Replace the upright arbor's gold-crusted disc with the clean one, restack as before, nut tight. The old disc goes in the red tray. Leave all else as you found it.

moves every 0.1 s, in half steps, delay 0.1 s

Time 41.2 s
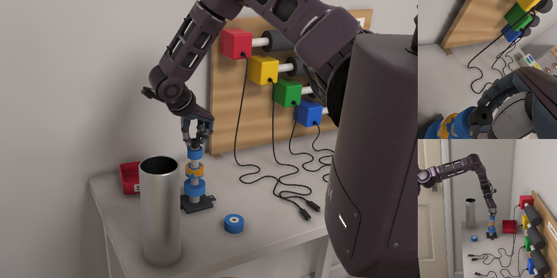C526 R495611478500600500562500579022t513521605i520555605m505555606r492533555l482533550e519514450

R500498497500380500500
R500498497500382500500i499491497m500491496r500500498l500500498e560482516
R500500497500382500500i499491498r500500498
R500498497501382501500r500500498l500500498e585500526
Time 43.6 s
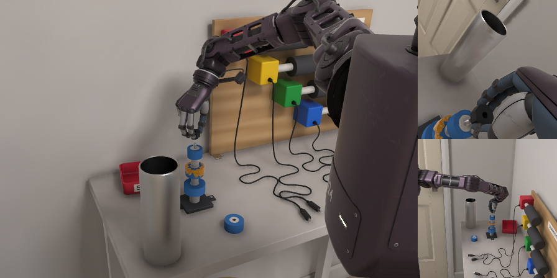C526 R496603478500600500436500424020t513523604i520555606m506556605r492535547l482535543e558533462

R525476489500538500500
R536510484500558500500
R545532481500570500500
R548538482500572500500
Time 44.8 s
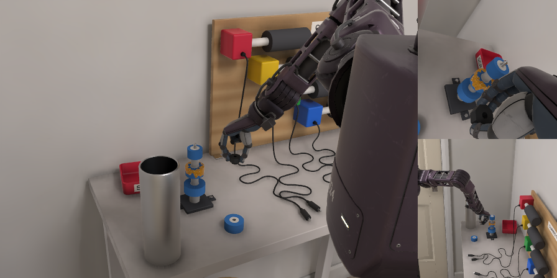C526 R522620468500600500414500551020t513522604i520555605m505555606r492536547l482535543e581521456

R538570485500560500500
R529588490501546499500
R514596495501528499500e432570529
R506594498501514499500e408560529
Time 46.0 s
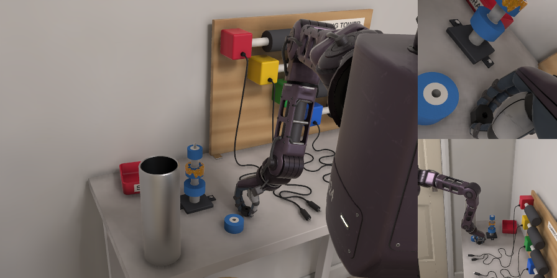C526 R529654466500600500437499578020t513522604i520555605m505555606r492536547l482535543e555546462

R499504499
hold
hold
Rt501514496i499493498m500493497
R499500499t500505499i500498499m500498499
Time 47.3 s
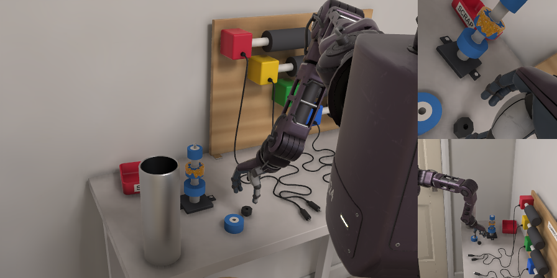C526 R527637467500600501438500579050t513508605i520571605m505571606r492534551l482534546e570534461

R457408512500506500500r500501503
R444406515500506500500
R432410520500508500500r500500503
R423416525500510500500l500500501
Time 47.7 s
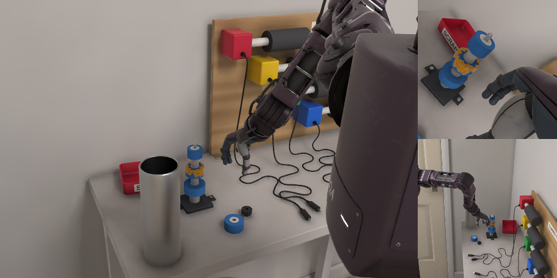C526 R519621469501600501441500581051t513507605i520571605m505571606r492535553l482533549e574525459

R418420528499510501500
R416428526499510501500
R419458524501510501500
R429496520501510501500
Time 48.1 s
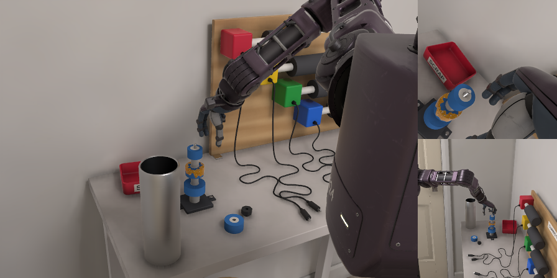C526 R503606475500600500447500585051t513507605i520571605m505571606r492534555l482533550e571521459

R455538513
R481562506t500504500i500496500m500496500
R497560500t500505500i500498500m500497499
R502542496t500503500i500497500
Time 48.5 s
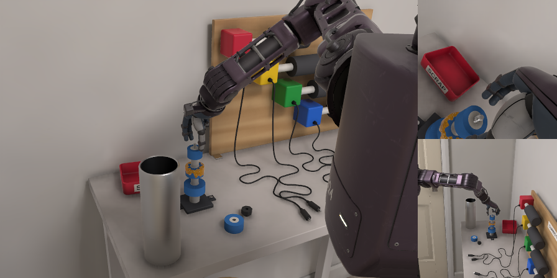C526 R495614478500600500450500586048t513509605i520569605m505569606r492534555l482533550e563529462

R502522496t500506500i500497500m500497500
Rt499500500i501500500m501500500
Rt500499500i501500500
Rt500504500i500495500m500495500
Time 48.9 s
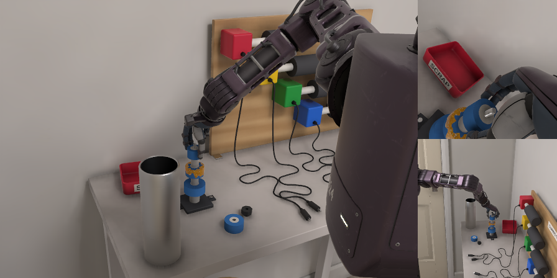C526 R495618478500600500450500586042t513513605i520568605m505567605r492534555l482533550e561532462

Rm500495500
Ri500495500m500495500
Rt500504500i500494500m500495500
Rt500499500i500499500m500495500
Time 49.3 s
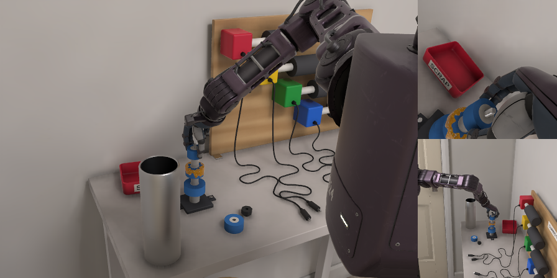C526 R495618478500600500450500586035t513516605i520563606m506563605r492534555l482533550e561532462

Rt500504499i499498499m500499499
Rt501512498i499496499m500497499r500500499l500500499
Rt501519496i499492499m500494498r500500497l500500498
Rt501519496i499491499m499493498l501500498
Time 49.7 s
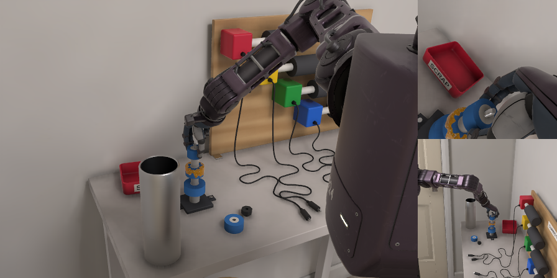C526 R495618478500600500450500586032t513517604i520562605m506562605r492534554l482533549e561532462

Ri499489498m499491498l501500498
Rt501518495m500490497r500500498l501500498
Rm500491497r500500498
Rr500500498l500500498
hold
R500488497r500500498l500500498
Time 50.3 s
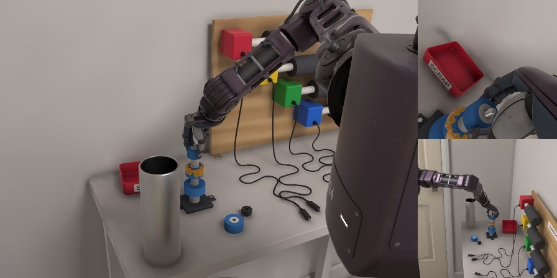C526 R495618478500600500450500586031t513518604i520561606m505561605r492534550l482533546e561532462

R500468497
R500448497
R500436497r500501499l500501499
R504434499
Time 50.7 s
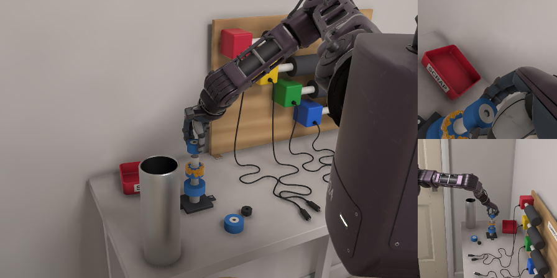C526 R495612478499600500450500586031t513518604i520561606m505561605r492534549l482533544e563529462

R513436502
R532464506
R554510513r499501499l500501499
R571554517
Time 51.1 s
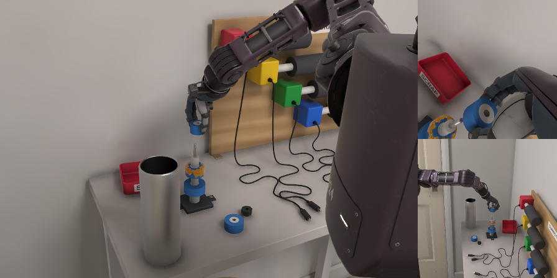C526 R500601479499600500450499586031t513518604i520561606m505561605r492535548l482534543e570521459

R575578519
R571588517
R564594515
R553596512501498499500
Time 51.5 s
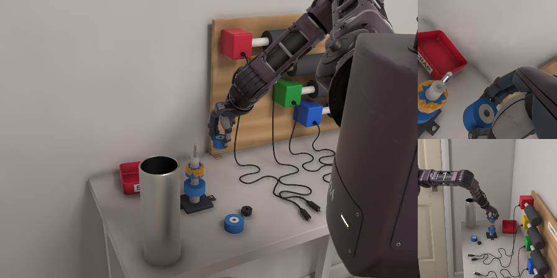C526 R513615483499600500450499586031t513518604i520561606m505561605r491536547l482535543e572522459

R538594509
R522594504
R511596501
R503590500
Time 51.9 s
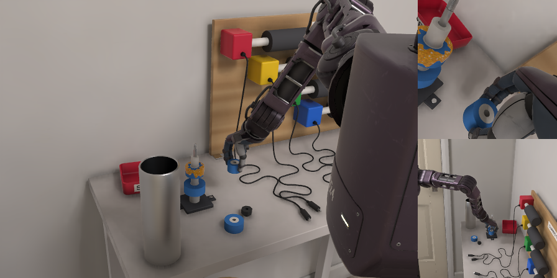C526 R522634485500600500449499586031t513518604i520561606m505561605r491536547l482535543e568533461

R500576500
R499560499
R499542496
R500524497
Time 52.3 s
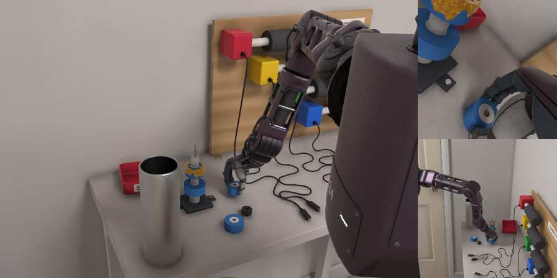C526 R522652485500600501449499586031t513518604i520561606m505561605r491536547l482535543e555545462

R500510497
hold
hold
Rt501509498i499495499m500496499
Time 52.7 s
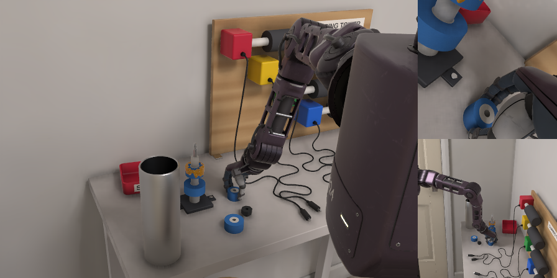C526 R522654485500600501449499586031t512517604i520561606m505561605r491536547l482535543e554547462

R499498499t501500500i500499500m500499500
Rt500498500i500502500m500502500
R500496497t500499500m500501500
R500480497t500499500i500503500m500503500
R499460499t500495500i500506500m500506500r500500501l500500501
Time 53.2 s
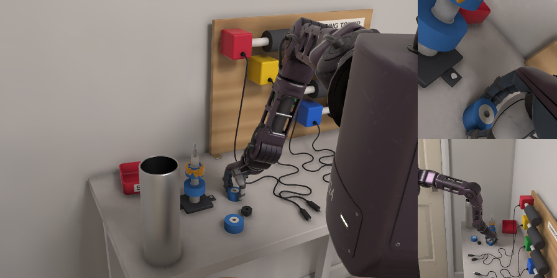C526 R522654485500600501449499586035t513515604i520563606m505562605r491536547l482535543e554546462

R497436497t500494500i500506500m500506500r500500503l500499503
R493420495t500501500i500499500m501500500r500498508l501498507
R481412493t500508500i500494500m500495500
R465410488t500506500i500496500m500496500
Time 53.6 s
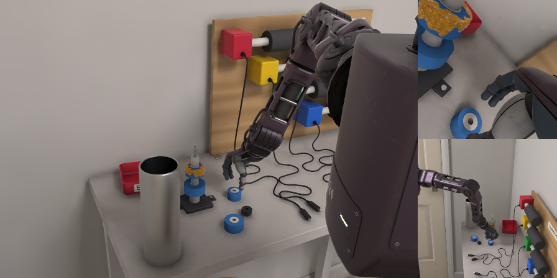C526 R522640485500600501449499586042t513512604i520566606m506566605r491534553l482533548e565535462

R450412486t500505500i500498500
R442414482t500510498i500495499m500495499r500501498l500500499
R435412481t500499500i500499500m500499500r500500501l500500501
R436414479499502499500r500500501l500500501
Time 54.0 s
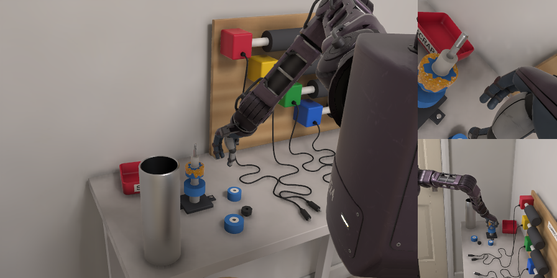C526 R513624483500600501449499586030t513519604i520562605m505562605r491534555l482533550e569529461

R435418481i500502500
R436434479
R447486483
R465542488
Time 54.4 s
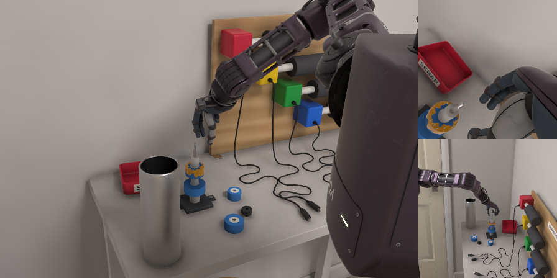C526 R500608479501600500450500587033t513516604i520562605m505562605r491534556l482533550e568526460

R482570495
R493570498t500504500i500496500m500497500
R500556497t500505500i500498500m500498500r500500499l500500499
R503540497t500503500i500497500m500497500r501500500
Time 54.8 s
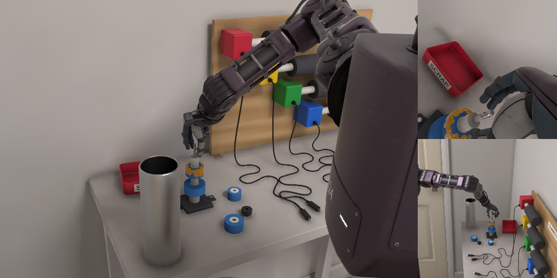C526 R495620478501600500450500587030t513518604i520561605m505561605r491534556l482533550e560535462

R500518497t500505499i500498499m500498499r500500499
Rt500499500i500501500m500501500r500500501l501500500
Rt500499500i500500501m500500501
R500500497t500503501i500497501m500496501
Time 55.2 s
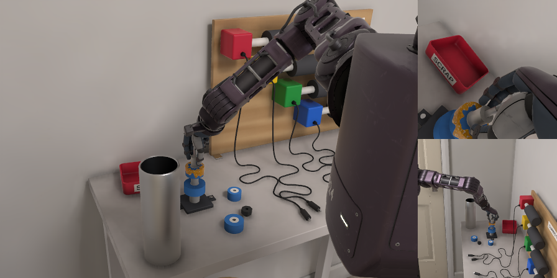C526 R495624478500600500450500587026t513521604i520559605m505559605r492534556l482533550e559536463

Rt500504500i500495500
Rt500505500i500493500m500494500r500500499
Rt500505500i500494500m500494500
Ri500494500m500494500
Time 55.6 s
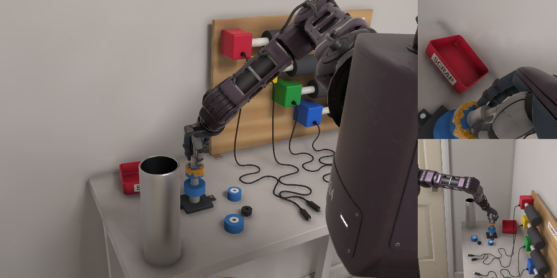C526 R495624478500600500450500587018t513524604i520555606m505555606r492534556l483533550e559536463

Rt500499500i500498500m500494500
Rt500505499i499496499m500498499
Rt501512496i499494498m500496497r500500498l500500499
Rt501517494i499492497m500494496l500500498
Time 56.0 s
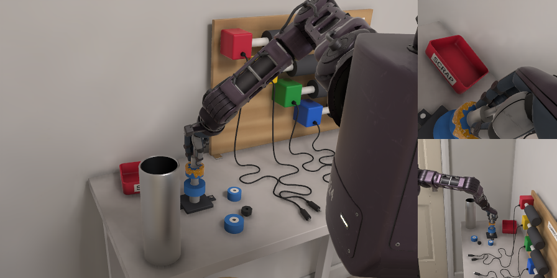C526 R495624478500600500450500587015t513524605i520552606m505551606r492534555l483533550e559536463

Rr500500497
Rt502516495i498491497m499493497l500500498
Rr500500498l500500498
Rr500500498
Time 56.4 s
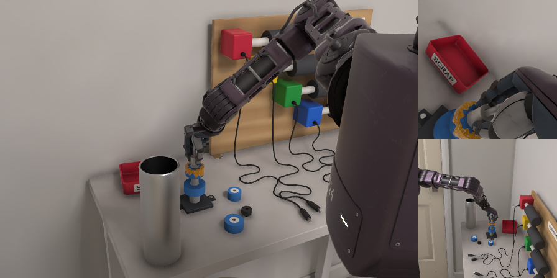C526 R495624478500600500450500587012t512526604i520551606m506551605r492534553l482533548e559536463

Rr500500498l501501498
hold
Rr500500498l500500498
R499488499
R499468499
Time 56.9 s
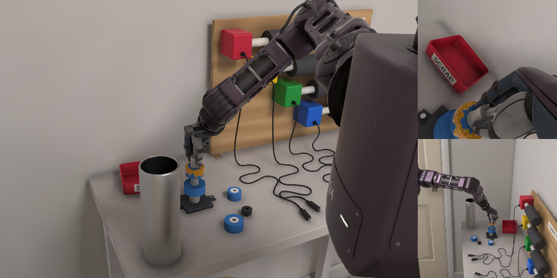C526 R495624478500600500450500587012t512527604i520552606m505550605r492534550l482534545e559536463

R500448497i499490497r500501499l500501499
R500436497
R500432497
R499432499e532478493
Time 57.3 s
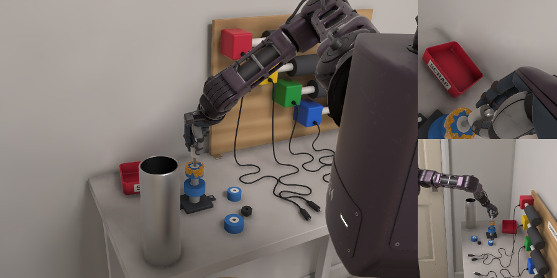C526 R495613478500600500450500587012t512526604i520551606m505550605r492534548l482535543e564530462

R499432496r499501499l500501499
R502436490
R508464476
R515512454
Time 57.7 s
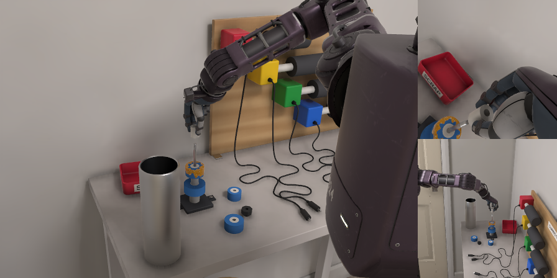C526 R496602477500600500450500587012t512526604i521551606m505550605r491535548l482535543e568527460

R521558439
R524582431
R525590429
R526592426
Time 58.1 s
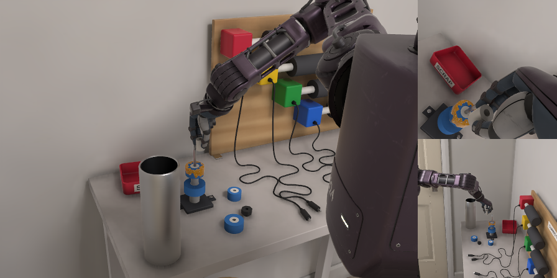C526 R500610467500600500450500587012t512526604i521551606m505550605r491535547l482536543e567529461

R524594431
R521596439
R515596454
R510596472
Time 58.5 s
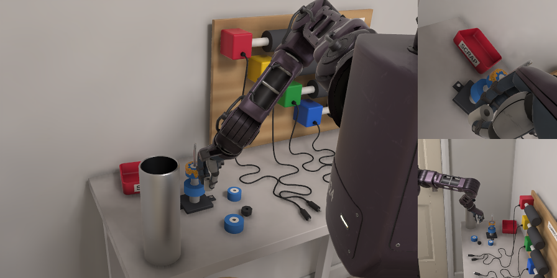C526 R505629453500600500450500587012t512526604i521551606m505550605r491535547l482536543e557540463

R505588485
R502578493
R500560497
R501542499
